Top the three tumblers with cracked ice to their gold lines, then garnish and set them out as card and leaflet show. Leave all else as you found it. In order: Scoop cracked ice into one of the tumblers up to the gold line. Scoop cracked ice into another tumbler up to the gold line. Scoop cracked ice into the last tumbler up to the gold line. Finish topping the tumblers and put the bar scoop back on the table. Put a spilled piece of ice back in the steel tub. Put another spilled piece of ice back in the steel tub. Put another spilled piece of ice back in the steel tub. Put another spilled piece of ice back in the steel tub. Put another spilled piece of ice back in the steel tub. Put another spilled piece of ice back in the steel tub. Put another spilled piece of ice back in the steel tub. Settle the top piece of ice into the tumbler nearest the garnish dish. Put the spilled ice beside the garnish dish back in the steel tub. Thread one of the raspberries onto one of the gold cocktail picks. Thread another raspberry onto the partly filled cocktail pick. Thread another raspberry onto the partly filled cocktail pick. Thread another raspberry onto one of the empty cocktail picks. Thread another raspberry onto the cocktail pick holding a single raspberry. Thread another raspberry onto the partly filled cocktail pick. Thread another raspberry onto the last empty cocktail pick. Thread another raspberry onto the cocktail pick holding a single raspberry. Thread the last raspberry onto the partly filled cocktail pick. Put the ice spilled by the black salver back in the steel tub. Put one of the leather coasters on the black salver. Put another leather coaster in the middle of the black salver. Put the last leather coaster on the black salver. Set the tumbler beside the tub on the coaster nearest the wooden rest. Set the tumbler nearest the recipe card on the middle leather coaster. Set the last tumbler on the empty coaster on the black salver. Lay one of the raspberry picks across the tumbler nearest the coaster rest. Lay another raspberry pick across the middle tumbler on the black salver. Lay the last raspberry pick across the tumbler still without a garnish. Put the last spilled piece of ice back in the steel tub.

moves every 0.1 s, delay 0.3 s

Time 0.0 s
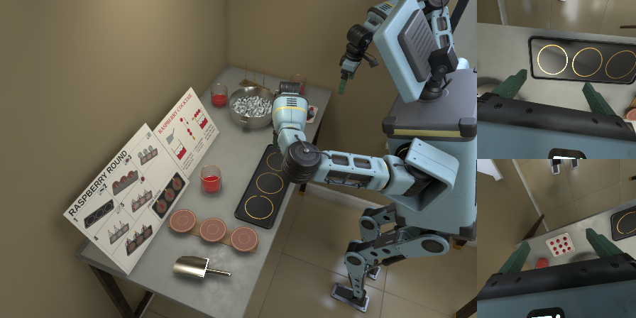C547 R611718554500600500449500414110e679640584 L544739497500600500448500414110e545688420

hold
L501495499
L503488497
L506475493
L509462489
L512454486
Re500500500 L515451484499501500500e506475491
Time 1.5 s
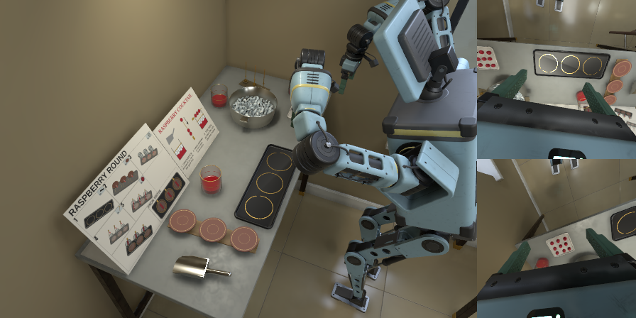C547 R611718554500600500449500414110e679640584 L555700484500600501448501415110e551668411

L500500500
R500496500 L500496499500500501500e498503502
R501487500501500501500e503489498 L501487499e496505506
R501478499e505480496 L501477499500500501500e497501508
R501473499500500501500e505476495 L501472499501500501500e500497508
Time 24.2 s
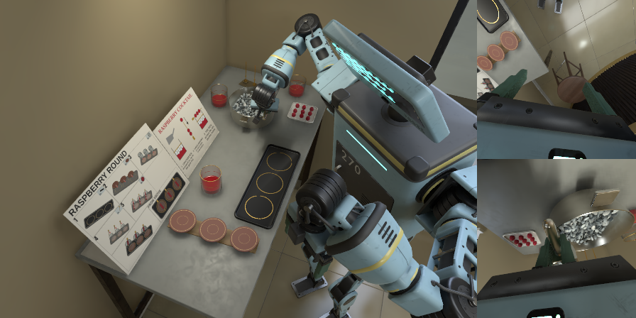C547 R532749551514581557403500524015e568666570 L537683347500600500543500410110e595662309

R520500491500518499500
R520501491500518499500
R520501491500519500500
R519500490500519500500
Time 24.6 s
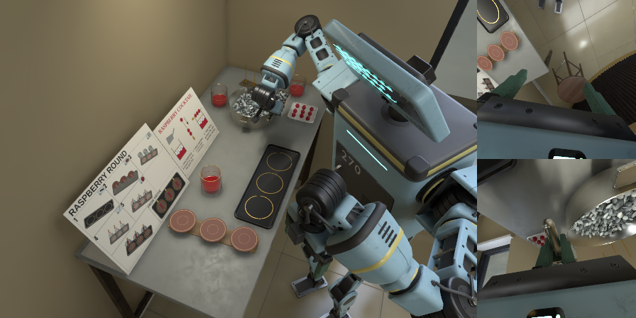C547 R541749548530581550414500551015e568667571 L537683347500600500543500410110e595662309

R519500490501518499500e508501502
R520501489500518499500
R520501489500519500500
R520501488500519499500
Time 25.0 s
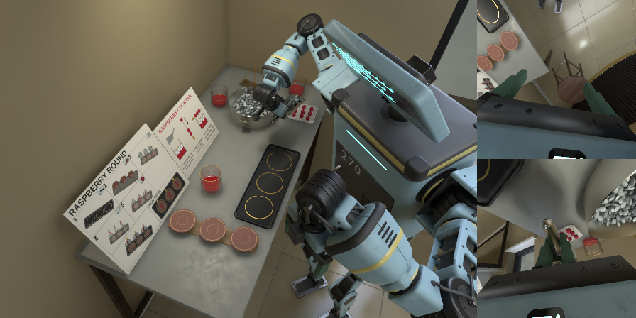C547 R549749544543581539433500574015e571666571 L537683347500600500543500410110e595662309

R519502487500518499500
R519502487500518500500
R519501486500519500500e515498500
R518502484500519499500
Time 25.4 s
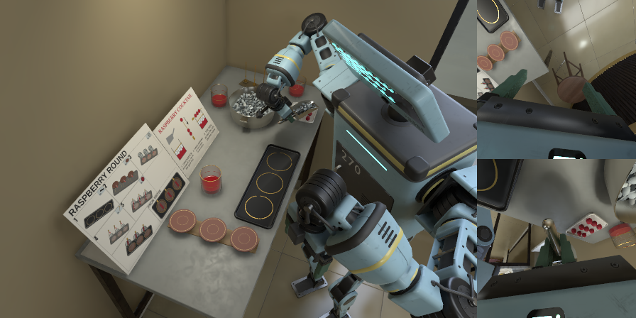C547 R558750539553581525457500590015e575665572 L537683347500600500543500410110e595662309

R517503483500518499500
R513504481500518499500
R509504479500519500500
R500504478500519500500e501506501
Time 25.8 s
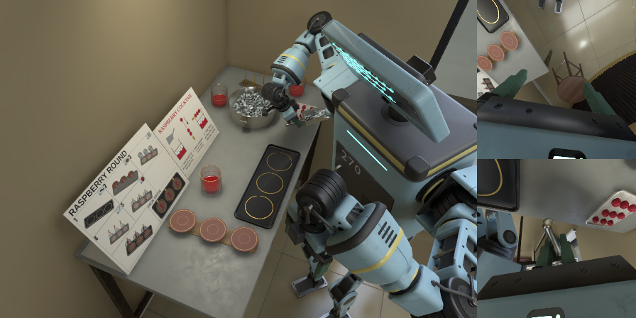C547 R566751533557581511481500598015e581664572 L537683347500600500543500410110e595662309

R492505479500518499500e496510502
R484505482500518499500e491510502
R478504484500518500500e491509501
R474503487500519500500e492508501
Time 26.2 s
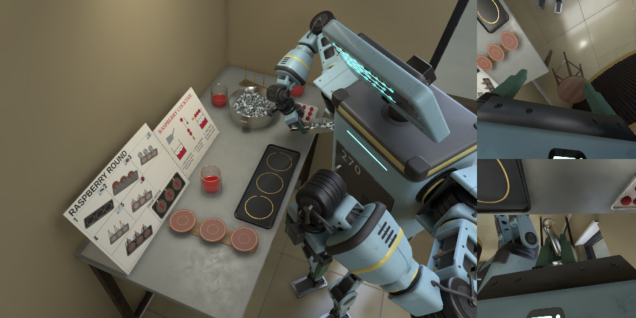C547 R570753523558581492514500599015e583664572 L537683347500600500543500410110e595662309

R475503490500517500500e493507501
R484501495499510500500
hold
R500500500500500500500
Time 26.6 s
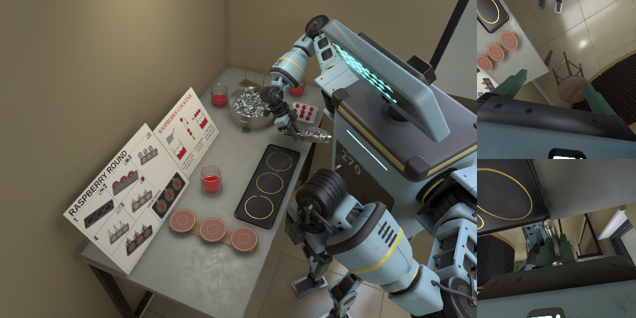C547 R562756516554581476541500591015e579668572 L537684347500600500543500410110e595662309

hold
hold
hold
hold
